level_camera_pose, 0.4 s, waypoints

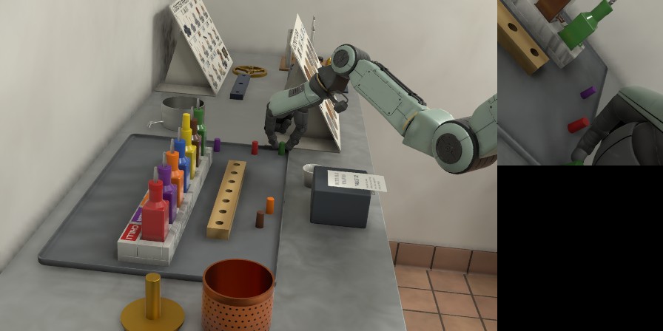R 118 559 1437, -3 97 26, -99 -5 9, 3, tips 20 40 149, 22 72 150, 8 53 90, -14 48 80. Base. Camera 594, 3 40 92, 100 -6 0
R530640609497597526401495509003t500500500i500500500m500500500r500500500 B500500500

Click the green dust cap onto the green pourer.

R529637609498596527401495510000t500508497i501492497m500499496r500500496
